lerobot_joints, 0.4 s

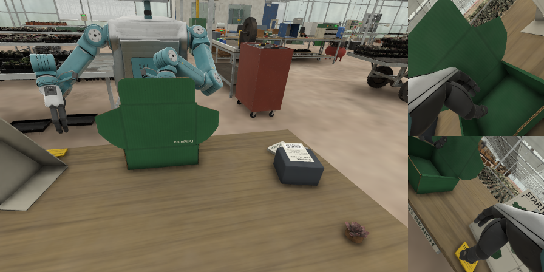R joints 18 42 5 122 47 -87 7, 471 -335 935, 4 2 -100, 97 24 4, 72, tips 15 3 124, 21 90 125, 4 90 125. L joints 60 6 -48 95 18 -96 43, 560 12 960, 2 0 -100, -99 15 -2, 36, tips 15 -21 124, 21 -72 125, 4 -72 125. Torso joints 292. Base. Camera 1249 -22 1287, -84 23 -49, 24 97 3
{"right_j1.pos": 18.4, "right_j2.pos": 42.0, "right_j3.pos": 4.7, "right_j4.pos": 121.7, "right_j5.pos": 47.5, "right_j6.pos": -86.5, "right_j7.pos": 6.8, "right_grip.pos": 75, "right_thumb_x.pos": 15.4, "right_thumb_y.pos": 3.5, "right_thumb_z.pos": 124.2, "right_index_x.pos": 21.2, "right_index_y.pos": 90.0, "right_index_z.pos": 125.2, "right_middle_x.pos": 4.3, "right_middle_y.pos": 90.4, "right_middle_z.pos": 125.3, "left_j1.pos": 60.3, "left_j2.pos": 5.8, "left_j3.pos": -48.2, "left_j4.pos": 94.8, "left_j5.pos": 18.3, "left_j6.pos": -96.2, "left_j7.pos": 43.2, "left_grip.pos": 38, "left_thumb_x.pos": 14.9, "left_thumb_y.pos": -21.2, "left_thumb_z.pos": 124.4, "left_index_x.pos": 20.9, "left_index_y.pos": -72.3, "left_index_z.pos": 125.1, "left_middle_x.pos": 4.0, "left_middle_y.pos": -72.3, "left_middle_z.pos": 125.3, "t1.pos": 292.1, "forward.pos": 0.0, "left.pos": 0.0, "turn_left.pos": 0.0}

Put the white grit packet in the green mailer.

{"right_j1.pos": 15.2, "right_j2.pos": 41.1, "right_j3.pos": 7.1, "right_j4.pos": 117.3, "right_j5.pos": 38.1, "right_j6.pos": -84.6, "right_j7.pos": 13.8, "right_grip.pos": 75, "right_thumb_x.pos": 15.6, "right_thumb_y.pos": 3.0, "right_thumb_z.pos": 123.9, "right_index_x.pos": 21.2, "right_index_y.pos": 90.2, "right_index_z.pos": 125.1, "right_middle_x.pos": 4.3, "right_middle_y.pos": 90.3, "right_middle_z.pos": 125.1, "left_j1.pos": 60.3, "left_j2.pos": 5.8, "left_j3.pos": -48.2, "left_j4.pos": 94.6, "left_j5.pos": 18.4, "left_j6.pos": -96.2, "left_j7.pos": 43.1, "left_grip.pos": 38, "left_thumb_x.pos": 15.0, "left_thumb_y.pos": -21.5, "left_thumb_z.pos": 124.5, "left_index_x.pos": 20.8, "left_index_y.pos": -71.5, "left_index_z.pos": 125.1, "left_middle_x.pos": 3.9, "left_middle_y.pos": -72.3, "left_middle_z.pos": 125.2, "t1.pos": 292.1, "forward.pos": 0.1, "left.pos": 0.0, "turn_left.pos": 0.0}
